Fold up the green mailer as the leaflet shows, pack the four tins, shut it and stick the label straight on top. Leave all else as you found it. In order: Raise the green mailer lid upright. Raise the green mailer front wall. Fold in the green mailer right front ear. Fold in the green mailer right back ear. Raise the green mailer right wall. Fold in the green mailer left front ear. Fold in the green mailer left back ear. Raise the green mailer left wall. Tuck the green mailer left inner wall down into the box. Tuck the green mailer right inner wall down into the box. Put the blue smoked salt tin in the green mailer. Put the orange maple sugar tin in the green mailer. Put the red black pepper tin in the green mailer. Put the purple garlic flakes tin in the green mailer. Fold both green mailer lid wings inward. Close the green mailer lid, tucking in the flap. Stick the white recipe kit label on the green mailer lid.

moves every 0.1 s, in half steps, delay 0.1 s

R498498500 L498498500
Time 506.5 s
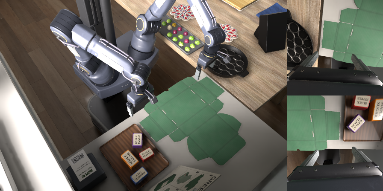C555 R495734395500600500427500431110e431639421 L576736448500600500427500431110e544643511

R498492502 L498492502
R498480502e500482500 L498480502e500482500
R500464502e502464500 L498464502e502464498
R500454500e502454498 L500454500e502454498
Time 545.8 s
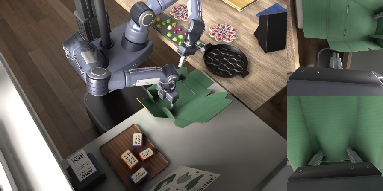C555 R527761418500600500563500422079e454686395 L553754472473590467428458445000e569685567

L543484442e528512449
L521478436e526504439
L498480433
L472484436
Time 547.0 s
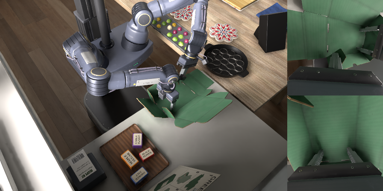C555 R527761418500600500563500422079e454686395 L553750453473590467428458445000e576685549

L602502517495500497500e498528531
L605510502495498495500e504532511
L603510484494498493500e510530488
L599510465494498493500e515530464
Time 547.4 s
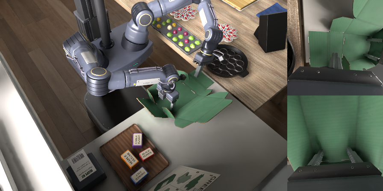C555 R527761418500600500563500422079e454686395 L575752453475590464427458446000e577691551

L589510446495498495500e517528445
L581510429e518530422
L569508420e515530409
L567506414
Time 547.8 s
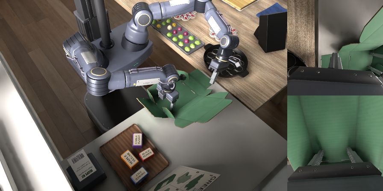C555 R527761418500600500563500422079e454686395 L593754440477589461427458446000e580698536

L560504416
L532506420
L499506427
L465504459e497508474
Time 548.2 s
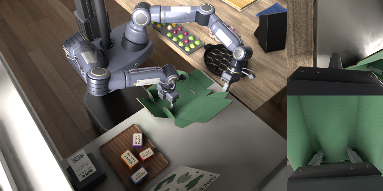C555 R527761418500600500563500422079e454685395 L601755425477589462427458446000e580700520

L441500492
L440492535
L448484562
L452478572e501474580
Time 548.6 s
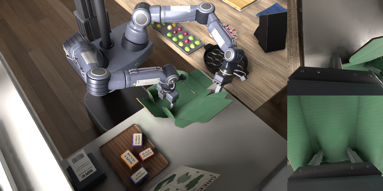C555 R527761418500600500563500422079e454685395 L589755428478590461427459446000e581698526

L446474563e496474575
L429480542e494474548
L421478511e494472520
L420484478e498482482
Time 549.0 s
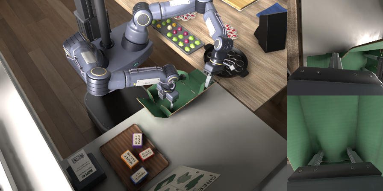C555 R527761418500600500563500422079e454686395 L576750437478590461427459446000e579692537

L429496454
L448520440
L462534439
L479526459
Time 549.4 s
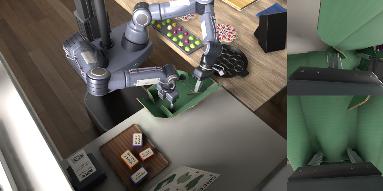C555 R527761418500600500563500422079e454686395 L564753425478590462427459446000e580692526

L494504491
L515480534e501496533
L535462566e498484568
L547470584501498494500e493476581
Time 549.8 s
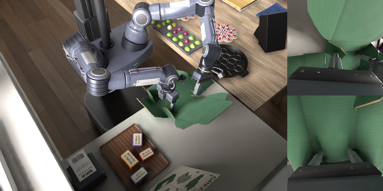C555 R527761418500600500563500422079e454685395 L567750430478589461427459446000e580691531

L549488586503498487500e488474578
L542500589505496476500e480458578
L526502593508494470500e471444574
L514504595507494466500e462438572
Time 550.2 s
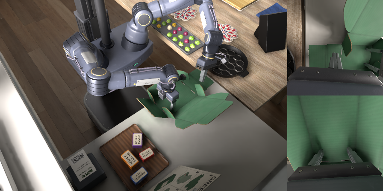C555 R527761418500600500563500422079e454686395 L575749449493593464423472443000e575682548

L506508597507494466500e456436571
L490518596503494469500e451440568
L473530592502496471500e451450560
L459536586501496475500e456462550
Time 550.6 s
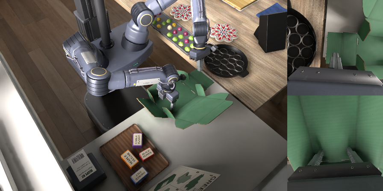C555 R527761418500600500563500422079e454686395 L574753470517593467421493439000e565670562

L457532577500496480500e465476544
L470520551499498486500e478488529
L488508519e492496512
L500502500500500500500
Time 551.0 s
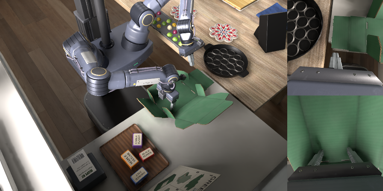C555 R527761418500600500563500422079e454686395 L568757481527590466422500438000e560666568

L500500498
L502502498498500498500
L506520491490500492500
L513540483483500487500
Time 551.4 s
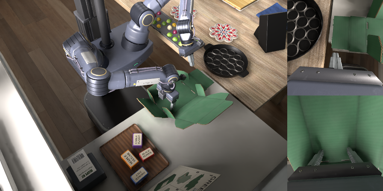C555 R527761418500600500563500422079e454686395 L569759480529589464422500438000e561670569

L515546476483500485500
L517542476485500487500
L514526479
L512502487498500498500
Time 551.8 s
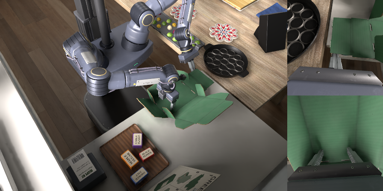C555 R527761418500600500563500422079e454686395 L572768475536582455422500438000e568687571

L509470496499504513500
L507448503495508526500e455400512
L502440502496508529500e451402510
R496522501 L497446495498506531500e467444507
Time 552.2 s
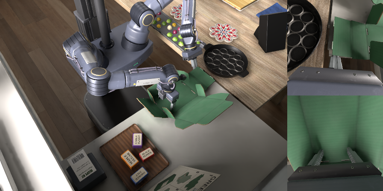C555 R527761418500600500562500422079e454686395 L573760475522585452420487441000e561672572

L491448486497508533500e481476508
L488446480495510534500e495506513
L480442476495510536500
L473440471495510536500
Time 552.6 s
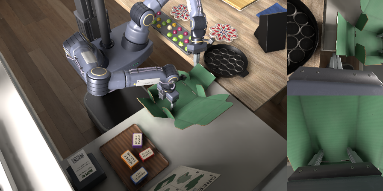C555 R528761418500600500561500421079e454686395 L570749472497587451423467446000e559672574

L470438464497510535500
L466438458502510536500
L457446454505510532500
L448452450504508528500e532510450
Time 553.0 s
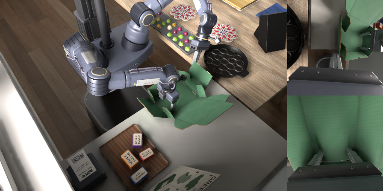C555 R528761418500600500561500421079e454686395 L564737464472584452430449451000e565676568

L442468449501506522500e527510455
L438482448498504519500e526516458
L439498452493502516500
L439510454489502517500
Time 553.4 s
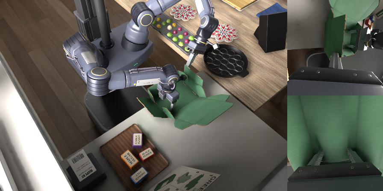C555 R528761418500600500561500421079e454686395 L552734454459578453436439454000e571679559

L459510470492502512500
L483504489
L523494520
L559490547502498498500e485508544
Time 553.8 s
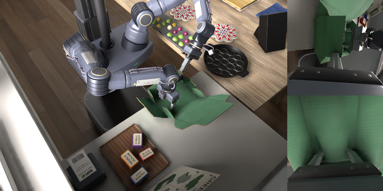C555 R528761418500600500561500421079e454686395 L548734451455574451439434457000e572682558

L581500564503498495500e482514551
L581514564501500496500e484520548
L583528564499500494500e486528542
L582534558497498495500e488534539
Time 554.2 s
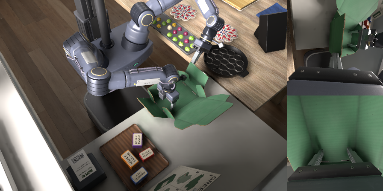C555 R528761418500600500561500421079e454686395 L566737465457576451437436456000e569687568

L580538557497498495500e489536535
L578538557497498495500e490534529
L554526540497498497500
L522510516
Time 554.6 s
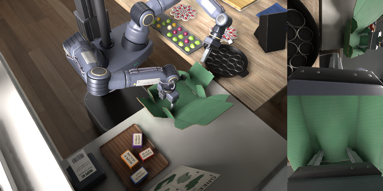C555 R528761418500600500561500421079e454686395 L581744476460575448436436457000e567694575

hold
hold
hold
hold
hold
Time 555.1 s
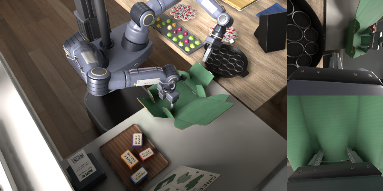C555 R528761418500600500561500421079e454686395 L582744476461576448436437457000e567693575

L498498498
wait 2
R495486503500496502507 L519496465498500498526
R495448503500498502500 L538494428493500497500
R501414504e491460508 L527492404487498495500e538524437
R497406503500502498500e490460508 L505492407484498491500e528526449
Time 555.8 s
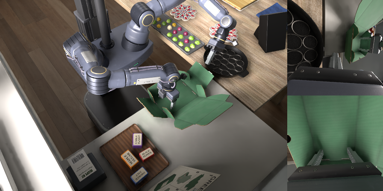C555 R527754418499600500561501421080e453681396 L587744466461574445435436459000e572696565

R486418491497502497500 L495494440489498494500
R471436471495502497500 L495498478
R453460453493502495500
R446482446491500494500e433482484
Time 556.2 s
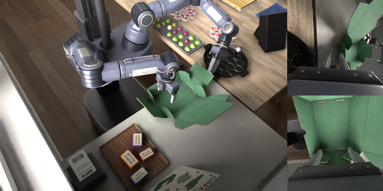C555 R524738414502600498560497420086e445672396 L587743455464572440434435462026e574698561

R461496461493500495500
hold
hold
hold
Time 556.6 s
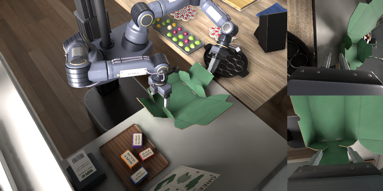C555 R518737408504600494560492420086e439671394 L587743455464572440434435462026e574698561

hold
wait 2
R496498499 L497500503
hold
hold
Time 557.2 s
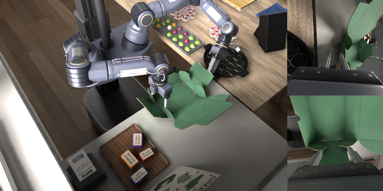C555 R518737407504600494560493420086e439671394 L587743456464572440434435462026e574698562

hold
R498518500 L488498492
R497534503502500500500 L479496486
R496534501 L481498490
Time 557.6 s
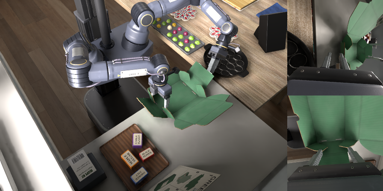C555 R518741408504600494560493420086e439673393 L585743454464572440434435462026e574698561

R496524501 L491498496
R496514501
hold
hold
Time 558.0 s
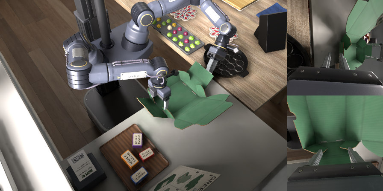C555 R517743407505600494560492420085e439673393 L584743454464572440434435462026e574697561

hold
R499516506500500502469 L496496499
R503520512500500500500 L493494497
R505522515 L491494496
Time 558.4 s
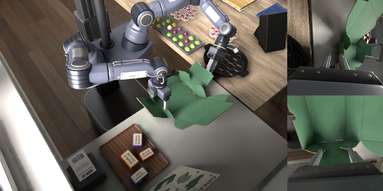C555 R518743408506600492559490420085e440673394 L583743453464572440434435462026e574697561

R503524512502498502500 L491494496
R499522506503498503500
hold
hold
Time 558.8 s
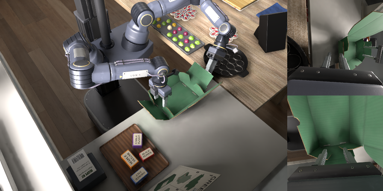C555 R519746410506599492560490421054e441674394 L583742453464572440434435462026e574697561

hold
hold
hold
R503504497500498500473 L491494494500496498510
R511508494500494500500 L483488487500494498500
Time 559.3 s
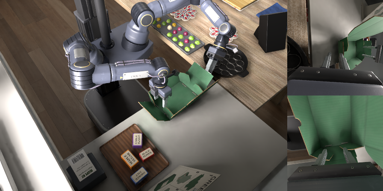C555 R519746410505600492560491421054e442674394 L582742453465572440434435462026e574696561

R512510489500492498500 L482486483500492500500
R512508489500492498500e507518494 L482486483500494500500
R507506494 L488490490500496500500
hold
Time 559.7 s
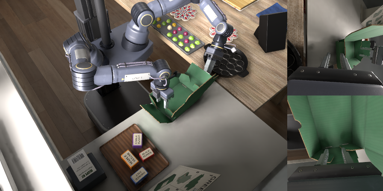C555 R522748408506600492564490424029e443677393 L579740449468572438436436459036e574692560

hold
hold
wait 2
R496502501505500503488 L491496494498500498514
R497506503510500508500 L485494489497498497500
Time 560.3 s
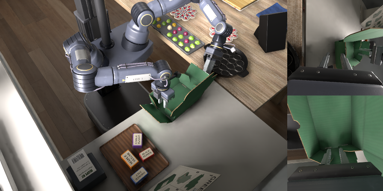C555 R522748408506600493564490424027e443677393 L579740449468572438436436458036e574692560

R497510503512500510500 L485492487497498497500
R497510503510500508500 L485492489497498497500
L490494492
R496500501502500502500
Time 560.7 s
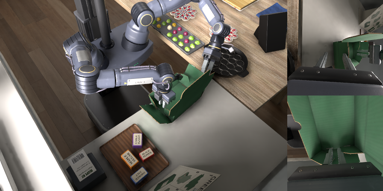C555 R522750408500600500564500424015e445680393 L576738447471571436435436459050e574691560

L496498501
hold
hold
hold
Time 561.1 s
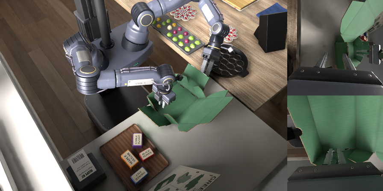C555 R521750408500600501564501423015e445680393 L576738447471571436435436459050e574691560

hold
R502462498500500500540 L507508513500496502476e498514511
R503430493500498498540 L516518525500494502500
R499430484502492491540 L519522533503492503500
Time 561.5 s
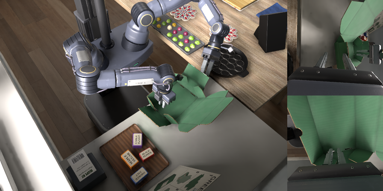C555 R522745408500600501565501424015e445677394 L577740448471571436436436458050e573693562

R490460472509488484540 L518518529503492503500
R484484465512484481540 L510510518502494502500
R483498467512482479540e443530473 L502504508
R485502466511482477540
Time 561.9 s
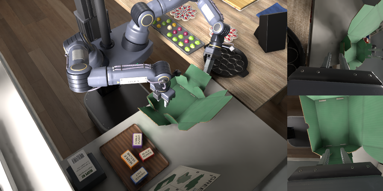C555 R520738402510599507572498430050e434678390 L581743453473571436439435454026e572693565

R485504468510484479530
R488502480507488486500
hold
hold
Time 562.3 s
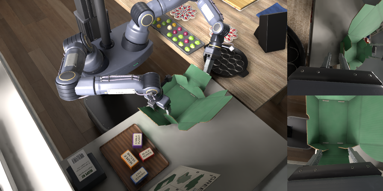C555 R518739397521596515578493437088e427683387 L581743453473572436439435454026e572693565

hold
hold
R499514504502502502505 L490494492
R502528508503504503500 L484490485
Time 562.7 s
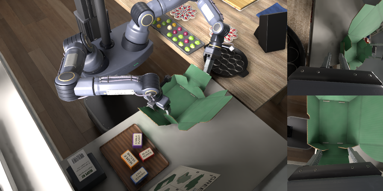C555 R518739397521597515578493437088e427683387 L581743453473572436439435454026e572693565

R501530506 L487492486
R498522502
R496514501
hold
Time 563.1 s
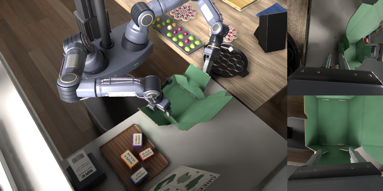C555 R519743398521597516577494436092e428684387 L579742451473572436439435454026e572692563

hold
R497512503502500502500
hold
hold
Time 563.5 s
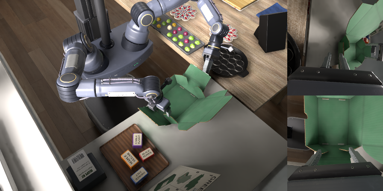C555 R518743397521597516577494436092e428684387 L579742451473572436439435454026e572692563

hold
hold
L500498500
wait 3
R499516506502502502473 L498496498
R502518510502504502500 L495494497
R503522512502506502500 L493494495
R503522512502506502500 L493496495
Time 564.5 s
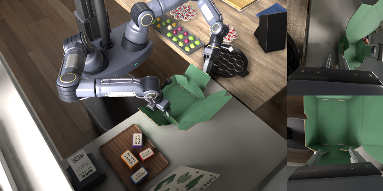C555 R519744398521596516576494435077e428684387 L578742450473572436439435454026e573691563

hold
R499516504
L498498498
hold
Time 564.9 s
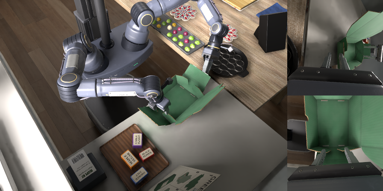C555 R519744399521596516574494433063e429684387 L578741450473572436439435454026e573691562

L498498500
hold
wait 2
R499518504501504504478 L493494495500500500510
R502522508503508503500 L490490490
